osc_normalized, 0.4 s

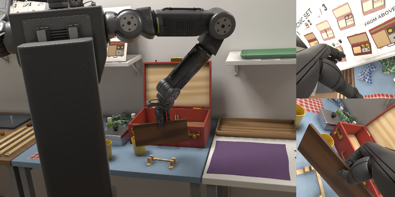R 208 -310 963, -1 0 -100, 99 16 -1, 0, tips 14 32 104, 17 44 106, 3 42 105, -10 40 102, -23 40 92. L 569 -24 1327, 0 0 -100, -100 0 0, 81, tips 13 10 103, 18 -89 104, 3 -90 105, -11 -90 102, -24 -88 86. Base. Camera -1032 -159 1468, 95 -8 -29, -11 -99 -8

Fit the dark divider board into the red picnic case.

[0.042, -0.026, 0.087, 0.000, 0.000, 0.379, 1.00, 0.000, 0.000, 0.000, 0.000, 0.000, 0.000, 0.000, 0.000, 0.000, 0.000, 0.000, 0.000, 0.000, 0.000, 0.000, 0.000, 0.000, 0.000, 0.000, 0.000, 0.000, -1.00, 0.000, 0.000, 0.000, 0.000, 0.000, 0.000, 0.000, 0.000, 0.000, 0.000, 0.000, 0.000, 0.000, 0.000, 0.000, 0.000, 0.000, 0.000]
